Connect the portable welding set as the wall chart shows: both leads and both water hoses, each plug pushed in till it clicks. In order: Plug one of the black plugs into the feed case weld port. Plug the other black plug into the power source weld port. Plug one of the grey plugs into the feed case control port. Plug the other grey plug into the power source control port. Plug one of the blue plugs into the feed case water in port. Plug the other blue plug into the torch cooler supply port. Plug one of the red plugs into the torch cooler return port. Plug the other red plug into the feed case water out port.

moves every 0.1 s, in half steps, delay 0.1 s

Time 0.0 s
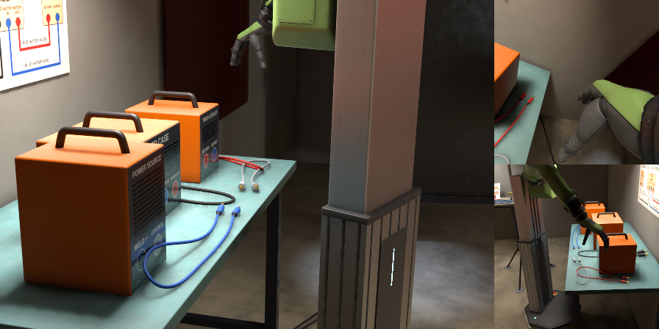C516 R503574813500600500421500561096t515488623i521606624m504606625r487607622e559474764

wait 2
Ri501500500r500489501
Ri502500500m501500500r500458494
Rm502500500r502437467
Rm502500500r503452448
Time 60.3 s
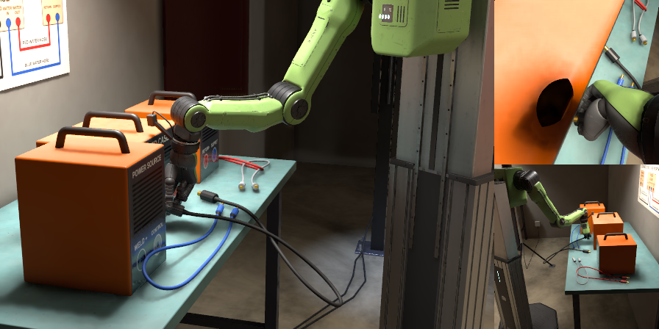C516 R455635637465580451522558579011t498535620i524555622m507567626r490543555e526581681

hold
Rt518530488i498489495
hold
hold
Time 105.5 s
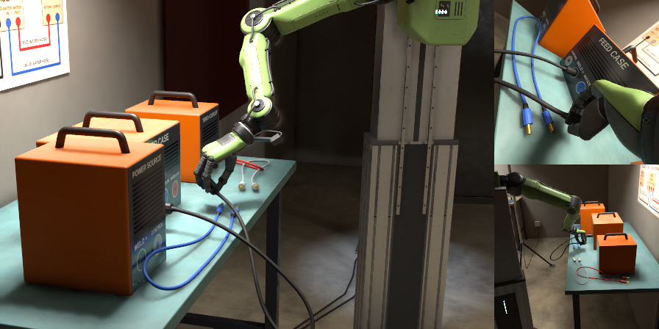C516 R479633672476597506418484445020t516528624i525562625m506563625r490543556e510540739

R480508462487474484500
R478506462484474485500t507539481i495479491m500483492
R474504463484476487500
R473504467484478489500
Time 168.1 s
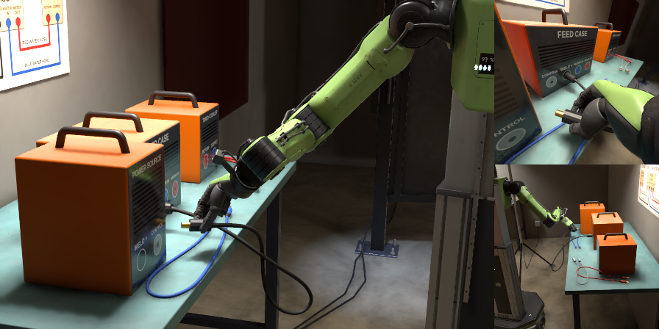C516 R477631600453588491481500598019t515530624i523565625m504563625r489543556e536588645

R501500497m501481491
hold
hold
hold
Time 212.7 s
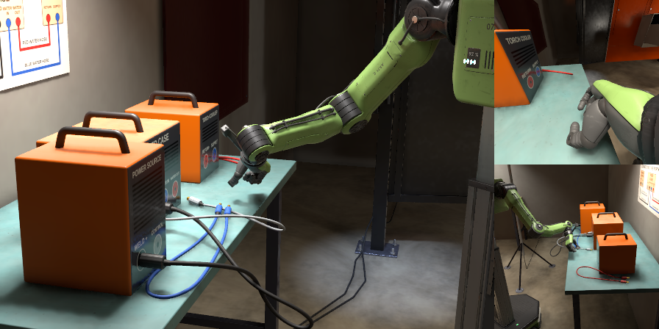C516 R497638697455582536560498580016t517525607i517569607m506543575r490540566e565588692

B507500511
B517500527
B525501541
R493502493 B526501544
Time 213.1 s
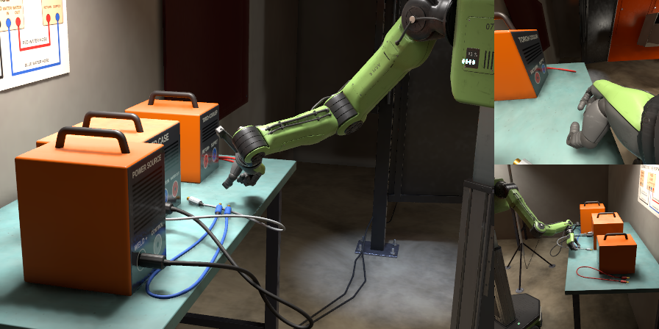C516 R491637688454582534556498583016t517525607i517569607m506543575r490540566e561588688

B518501532
hold
R511496509
hold
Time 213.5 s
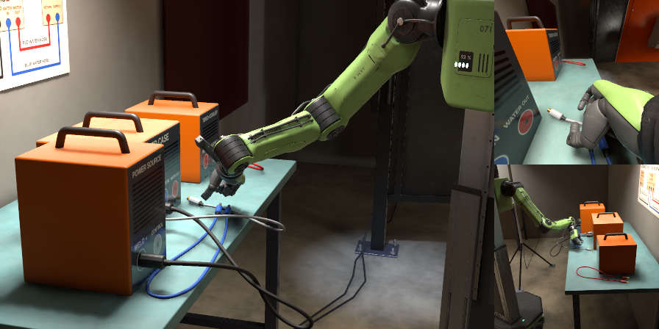C516 R480638671452582531550497587016t517525607i517569607m506543575r490540566e549588675

R500500500
hold
hold
hold
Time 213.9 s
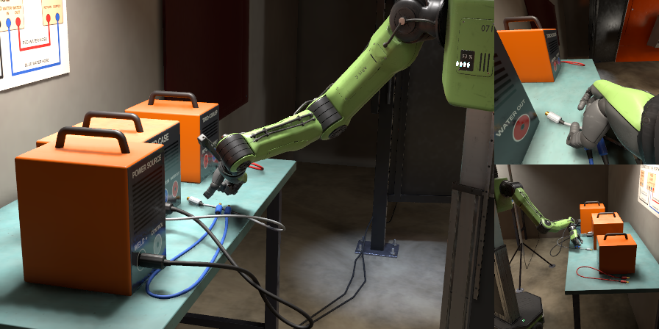C516 R481638672452582531550497586016t517525607i517569607m506543575r490540566e550588676

hold
hold
hold
R490506504500502497500
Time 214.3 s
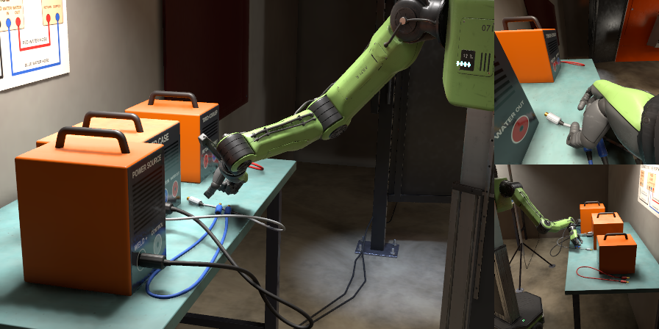C516 R481638673451582531550498586016t517525607i517569607m506543575r490540566e550588676

R481512512499502496500
R472520517498504494500
R469526519498504494500
R471532518496504493500
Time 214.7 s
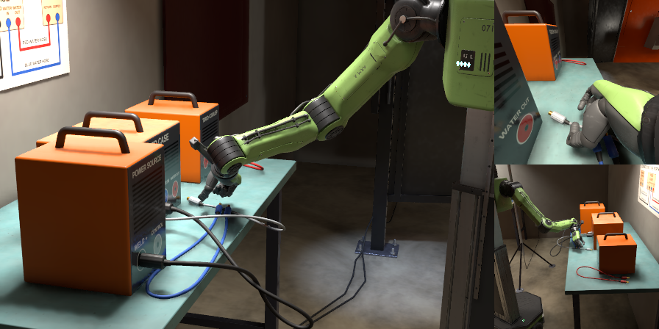C516 R477641675455584531552496585016t517525607i517569607m506543575r490540566e548588674

R476534516495504494500
R487532509496502495500
R495524504496502498500
R500514500
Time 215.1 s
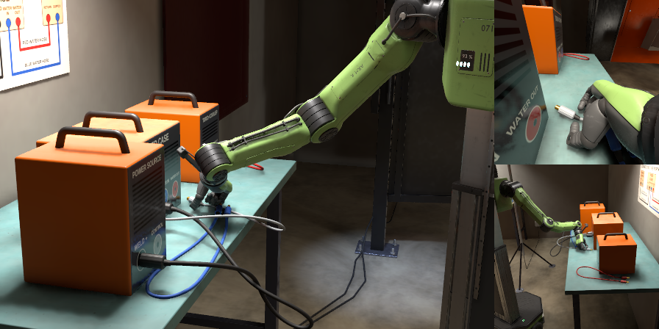C516 R473648678459587529554497584016t517525607i517569607m506543575r490540566e544589668

hold
R500502500
Rt499499500
Rt500504500i500496500
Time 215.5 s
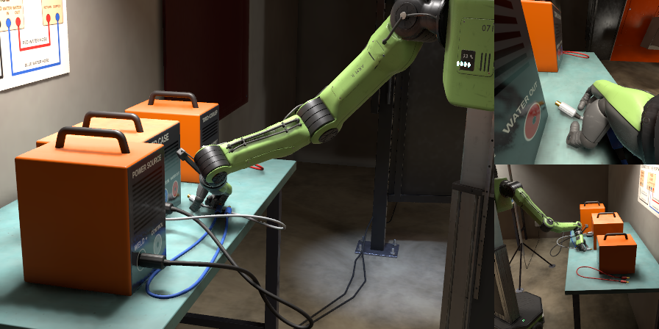C516 R473649678459587529554498584015t518526606i517569607m506543575r490540566e544589667

hold
Ri501495500
Rt500502500i501495500
Rt499502500i500495500
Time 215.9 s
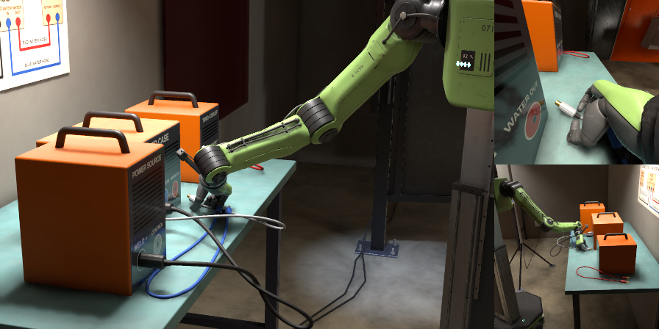C516 R473649678459587529554498584009t518530606i518564607m506543575r490540566e544589667

Rt499502500i500495500
Rt499503500i500495500
Rt500503500i501495500
Rt500503500i501495500
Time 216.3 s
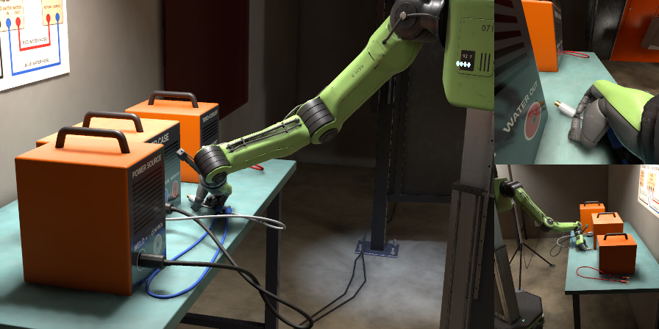C516 R473649678459587529554498584003t518533606i518558608m506543575r490540566e544589667

Rt500503500i500501500
Rt500499500i500499499
Rt500504498i501494497m500500498r500500498
Rt501508496i502490495m500500497r500500497
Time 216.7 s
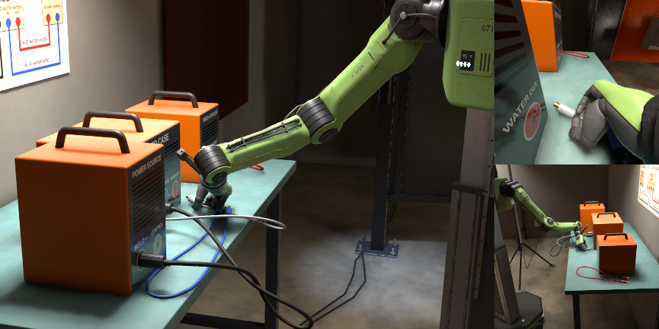C516 R473649678459587529554498584001t518534606i519556608m506543575r490540566e544589667

Rt500506497i501493497m500500497r500500497
Rt500505498i500495498m500500497r500500497
Rm500500497r500500497
Rt500506498i501494498m500500497r500500497
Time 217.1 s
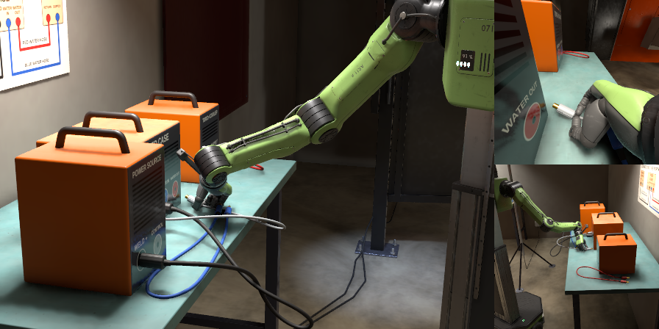C516 R473649678459587529554498584000t518535606i519554607m506544570r490540562e544589667

Ri501494497m500500497r500500497
Rt500507497m500500497r500501497
R501500502i501493497m500500497r500501497
R506498513505500496500m500500497
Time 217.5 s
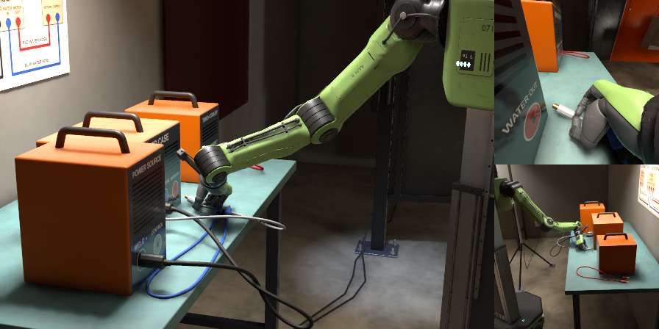C516 R473649678459587529554498584000t518535606i519554608m507544567r490541558e544589667

R512496526506498492500
R517494538511498488500m500501498r500501499
R520492544512498487500
R523490547512496487500
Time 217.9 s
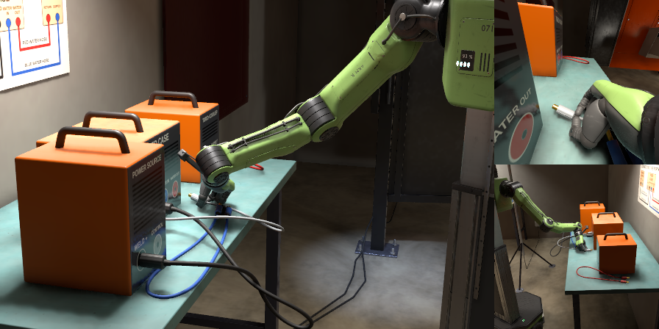C516 R476648684465587533553489584000t518535606i519553608m507544564r490542556e544588670

R523486544515492487500
R522472537515490490500
R518460527514490495500
R517452517516490500500
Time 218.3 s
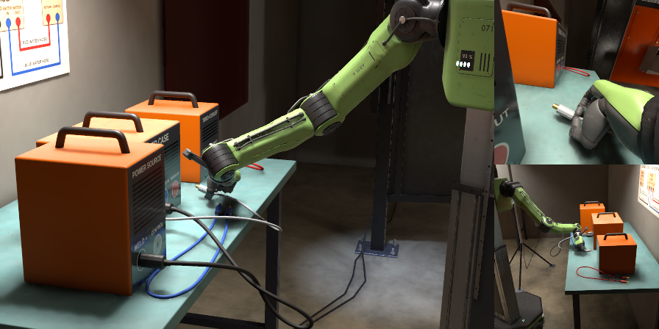C516 R480644693470586540547477585000t518535606i519553608m507545563r490542556e547586676

R518452508514490501500
R515460502511490501500
R511470501507494502500t501509496i502492495r500501500
R508484501504498502500
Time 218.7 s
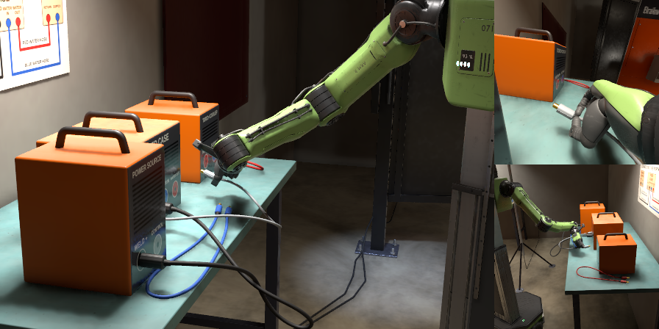C516 R483635695466582545541469586000t518535606i519553608m507545563r490542556e549582684

R503494500
Rt500509495i500491494
Rt500510495
hold
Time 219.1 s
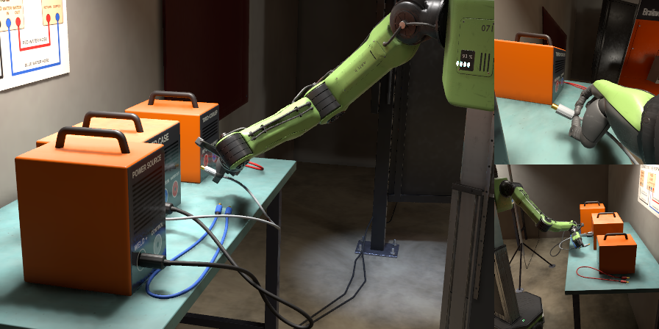C516 R484633695465582546541469586000t518536606i521553608m507545563r490543556e550581686

hold
R495486486498492507500i500490494
R491472468496484514500t501511495
R492460448492478518500t501511494
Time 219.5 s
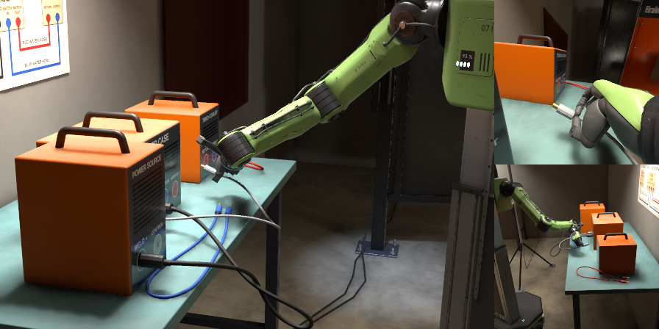C516 R483632693461581544539471587000t517536606i519553608m507545563r490543556e550581687

R493458434489476521500i502489493
R495460427486476520500
R496464423482478519500t501512493i502488492
R497470420479482516500t501514492i501487491
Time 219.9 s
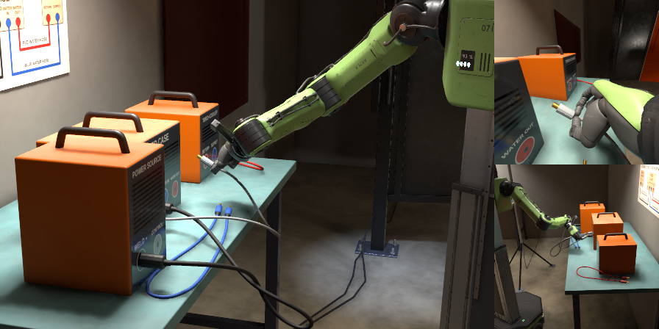C516 R481622676442577527525486596000t518536606i520553609m507545563r490543556e551577691

R495474419477486513500
R494480417475490511500
R493484416473494508500
R494488415471494507500
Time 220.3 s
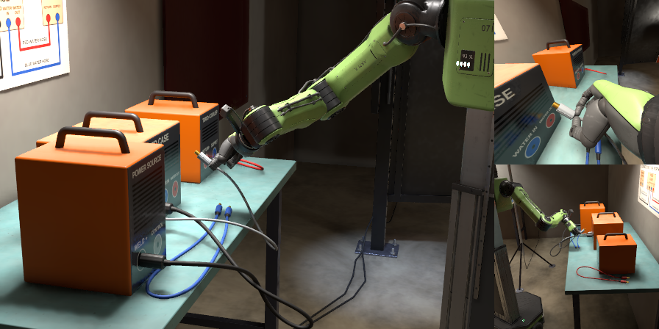C516 R479618661434575510518502598000t518536606i520553608m507545563r490543556e550579688

R496492413471494504500
R497494415473494503500
R500496415473494500500
R501498414473494500500
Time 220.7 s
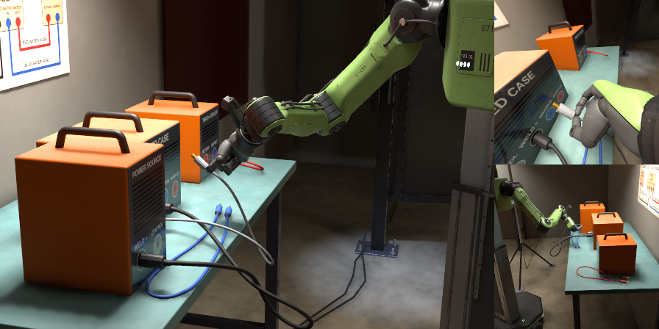C516 R478616640432573491514525596000t517536607i520553608m507545563r490543556e550588676

R501498414475494498500
R500500412475494496500
R500502412475494496500
R500506412475496496500
